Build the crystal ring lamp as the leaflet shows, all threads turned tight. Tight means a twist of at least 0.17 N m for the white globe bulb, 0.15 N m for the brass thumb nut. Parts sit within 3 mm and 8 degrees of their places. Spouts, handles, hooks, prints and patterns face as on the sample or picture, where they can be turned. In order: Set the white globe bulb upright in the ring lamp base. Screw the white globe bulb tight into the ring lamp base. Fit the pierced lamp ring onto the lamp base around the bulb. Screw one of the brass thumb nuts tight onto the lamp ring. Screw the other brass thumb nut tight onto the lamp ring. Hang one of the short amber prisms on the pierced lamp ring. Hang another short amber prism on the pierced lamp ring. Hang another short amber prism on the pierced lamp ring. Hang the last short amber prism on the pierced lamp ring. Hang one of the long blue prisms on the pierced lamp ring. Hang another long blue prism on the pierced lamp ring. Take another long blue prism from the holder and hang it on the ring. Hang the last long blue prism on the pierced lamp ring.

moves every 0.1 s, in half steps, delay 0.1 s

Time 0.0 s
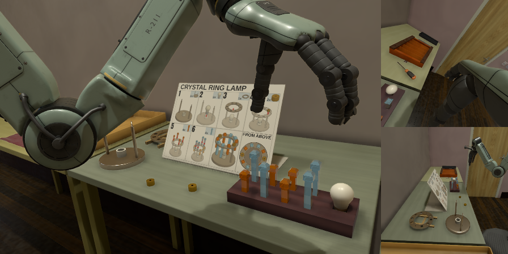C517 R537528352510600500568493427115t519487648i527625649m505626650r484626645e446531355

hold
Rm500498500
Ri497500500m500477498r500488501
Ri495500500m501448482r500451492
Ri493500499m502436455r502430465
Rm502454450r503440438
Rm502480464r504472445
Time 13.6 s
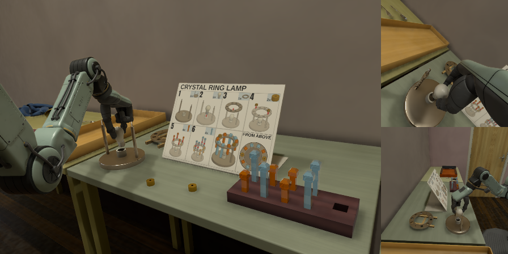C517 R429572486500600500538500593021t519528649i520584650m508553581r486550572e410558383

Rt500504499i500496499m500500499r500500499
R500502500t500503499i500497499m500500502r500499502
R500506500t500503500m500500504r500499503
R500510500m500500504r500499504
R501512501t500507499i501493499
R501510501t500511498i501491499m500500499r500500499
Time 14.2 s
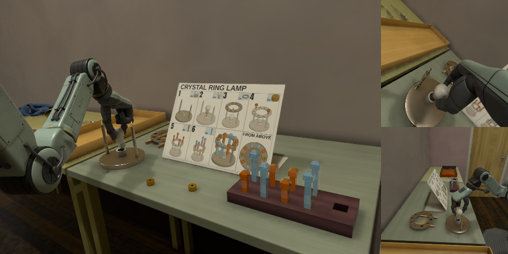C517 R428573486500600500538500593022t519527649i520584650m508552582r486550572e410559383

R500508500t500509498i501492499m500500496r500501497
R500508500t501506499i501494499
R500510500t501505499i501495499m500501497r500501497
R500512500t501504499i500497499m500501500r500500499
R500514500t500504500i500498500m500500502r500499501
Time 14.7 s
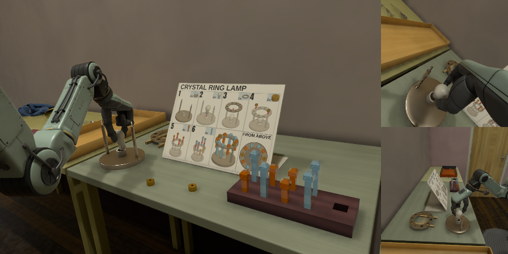C517 R429576487500600500538500593022t519527649i520583650m508553579r486550571e410559382

R500514500m500499504r500499503
R500510500i500497500
Rt500498500i500503500m499500509r500499507
Rr500499507
R500500500
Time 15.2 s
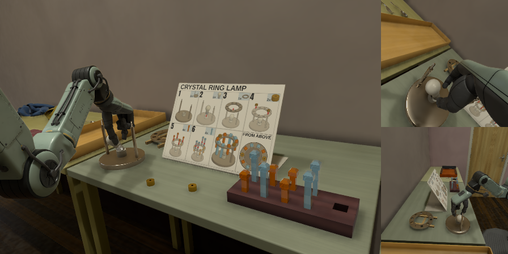C517 R429578487500600500538500593017t519531649i520581650m508552582r486549573e410559381

hold
hold
R497498500497500494500t500496500i499503500
R494498503495498486500t500492500i499506500
R489500505491498476500t500490500i499509500
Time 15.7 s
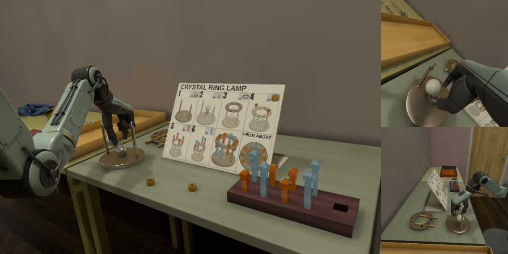C517 R429578487502600499538500592022t519528648i520586650m508552589r486549580e409559381

R481500507488498470500t501490500i500509500
R474500508488498467500t500494500
R472502511488498467500t500497500
R470506512488498470500
R472506511491498476500
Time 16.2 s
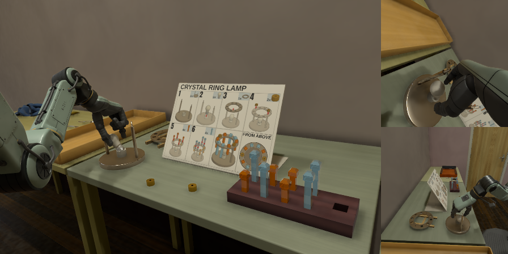C517 R424579488529595489536500593039t519516649i520596650m507553590r486549580e403557386

R479504507493498484500
R487504504496498490500
hold
hold
hold
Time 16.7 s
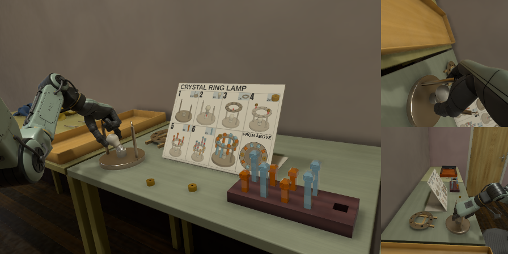C517 R420580490543589484535500594040t519516649i520597650m507553590r486549580e398556389

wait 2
Rt500504500i500497500
Rt500508500i500493500
Rt500511500i500490500
Rt500501500i500499500
Rt500504499i500495499m500500499r500500499
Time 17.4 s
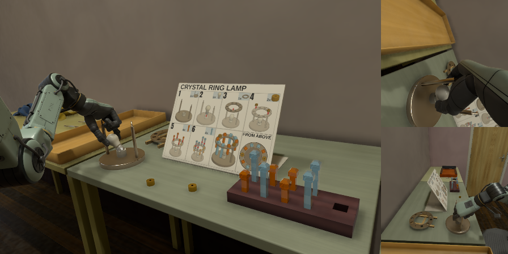C517 R420579490542589484535500594028t519524649i520589650m507553590r486549580e399556389

Rt500499500i499499500m501500500r500500501
Rt500503500i499496500r500500501
Rt500503501i500497501m500500501r500500501
Rt501500500i500499500
Rt501506499i501493499m500500499r500500498
Rt501513497i502487497m500499496r500500496
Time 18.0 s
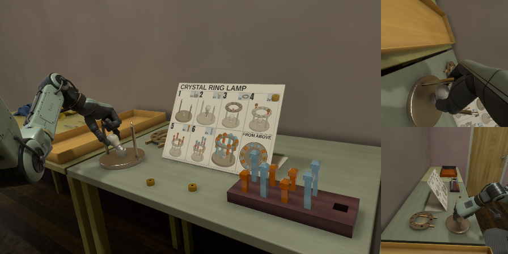C517 R420579490542589484535500594025t519526649i519587650m508552590r486548580e399556389

Rt501518496i502483496
Rm500500496r500500496
Rt501517497i502483497m500500496r500500497
Rm500500496r500500497
Rm500500496r500501497
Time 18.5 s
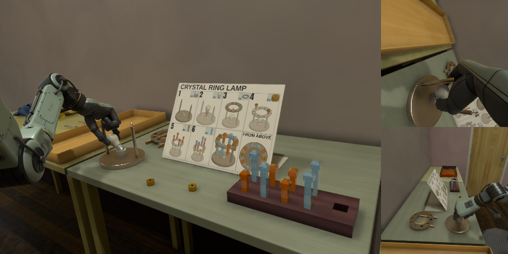C517 R420579490542589484535500594022t520527648i520584650m508552584r486549575e399556389

Rt501516497i502485497m500500496r500501497
Rt501513497i502488497m500500496r500501497
Rt500509498i501491498m500500497r500501497
Rt500507499i501494499m500501498r500501497
Rt500508499i501493499m500501498
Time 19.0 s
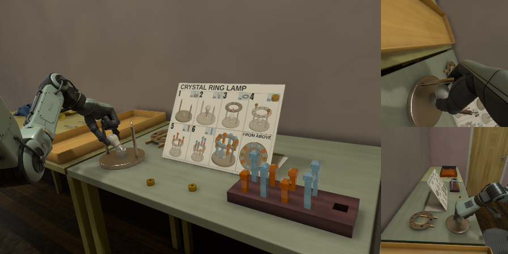C517 R420579490542589484535500594022t520527648i520584650m508552578r486550570e399556389

Rt501512498i502490498m500502499r500501498
Rm500501499
Rt501513498i502488498
Ri501489498
R501498499501498501500
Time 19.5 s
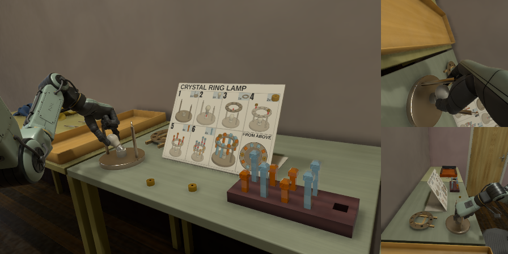C517 R420579490542589484535500594023t520527649i520585650m508554576r486551567e399556389

R503496497503496509500
R507496496504494516500t500510498i501490498
R510492493507490521500t500509498i501492498
R513492490508488526500t500508499i501493499
R514492492507486527500
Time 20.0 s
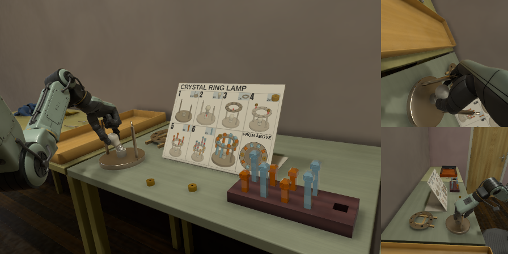C517 R421578489531595490529500596023t519527649i520585650m508554576r486551567e401557386

R516492493507486530500t501511498i502489498r500500501
R517494495507486530500t501512498
R517496495505486528500t501510498i501490498
R518496496504486530500t501509498i501491498
R518498496504486530500r500500499
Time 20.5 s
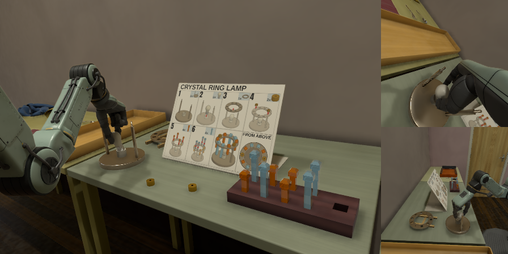C517 R424577488507600498516501599023t520527649i520585650m508554576r486551568e409559383

R518500496504486530500i501492499
R517500497502488528500t501512498i501490498
R516500499501490524500t501516497i502486497
R511502500501492518500t501515497
R508502500500494514500t501514497
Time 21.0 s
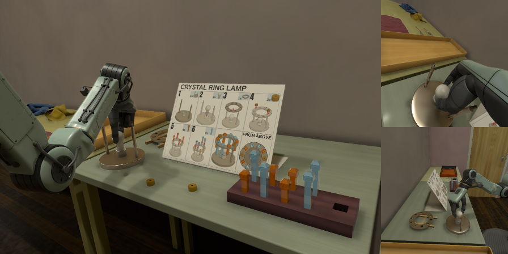C517 R428577487479598500503501600023t520527649i520585650m508554576r486551567e417558383

R506500500500496508500i502487497
Rt501513498
hold
Rt501514497
hold
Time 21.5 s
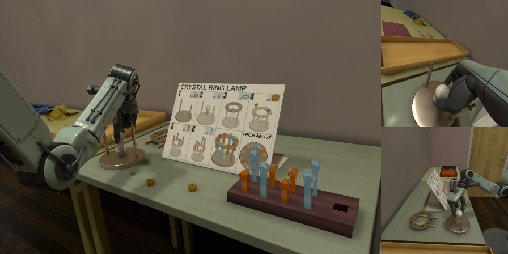C517 R428577487474597499500501600023t520527649i520584650m508554576r486551567e419557384

hold
R501502501
R501506501
R501510501
R500510500
R500508500t501516497i501487498
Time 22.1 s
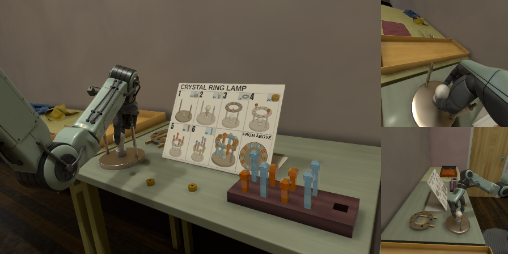C517 R429578487474597499500501600023t520527649i520584650m508554576r486551567e419557384

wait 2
Rt501513497i502487497
Rt500510498i501490498
Rt500505499i501495499
Rt500501500i500501500
Rt499500500
Rt500499500i500501500
hold
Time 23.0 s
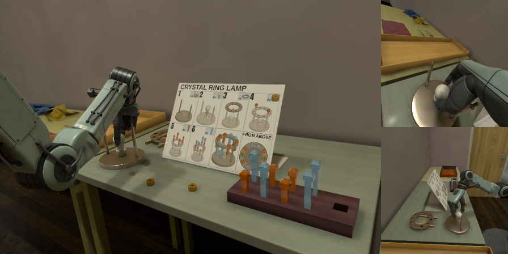C517 R429579487474597499500501600026t520525649i520586650m508554576r486551567e419557383

Rt500499500i500501500
Rt500496500i500505500m500500501r500500501
Ri500504500m500499506r500498506
Rm500500507r500497508
Rt499500500m500500507r500497508
R500500500500500497500m500500507r500499506
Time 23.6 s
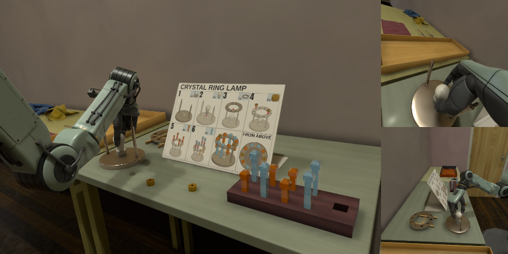C517 R429579487474597499500501600031t520521649i520590650m508553582r486549574e419557383

R497498500499500493500m500499506r500500504
R494498500499500487500
R494496500500500480500m500500502r500500502
R494496500502500476500
R494498500502500476500
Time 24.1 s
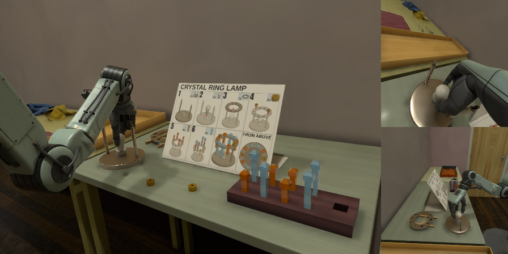C517 R428579487486599499501501600031t519522649i520591650m508552589r486548579e417558383

R494498500500500480500
R494498500500500486500
R497498500500500492500
hold
hold
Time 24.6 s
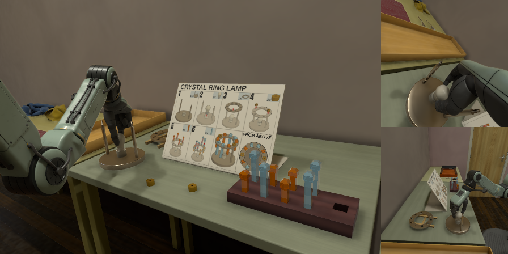C517 R428578487500600500501500600031t519522649i520591650m508553589r486548580e413559382

Rt500502500i500498500
Rt500505500i500495500
Rt500505500i500495500
Rt500505500i500495500
Rt500499500i500495500
Rt500501500i500498500
Rt500505499i500495499m500500499r500501498
Rt501509498i501493498m500500496r500500496
hold
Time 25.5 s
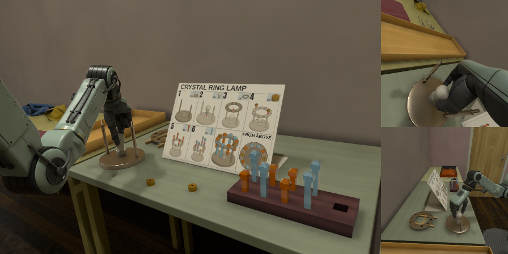C517 R428578487500600500501500600025t519525649i520585650m508553589r486548580e413559382

Rt501509499i501492499m500500496r500500496
Ri501492499m500500496r500500497
Rm500500496r500500497
Rm500500496r500501497
hold
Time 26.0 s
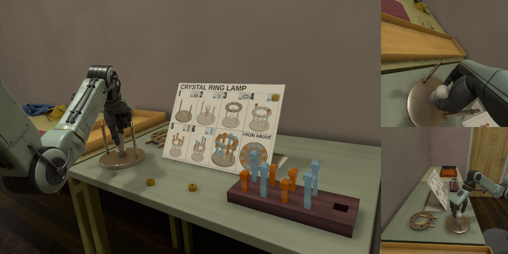C517 R428578487500600500501500600023t520527649i520585650m508553582r486548574e413559382

Rm500500496r500501497
hold
Rm500501497r500501497
hold
hold
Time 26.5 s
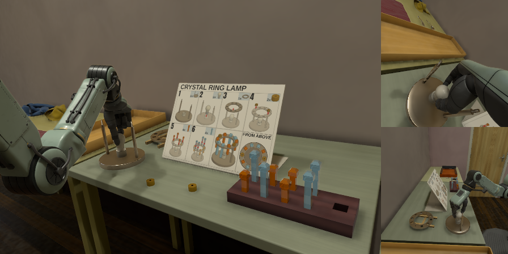C517 R428578487500600500501500600023t520527649i520585650m508553577r486550569e413559382

Rm500501499r500501499
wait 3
Rt500503499i500497499m500500502r500500501
Rt500496500i500504500m500500503r500499502
Rt498495500i503505500m500499503r500499503
Rt489498500i510502500m500500503r500499503
Rt481504500i518496500r500500503
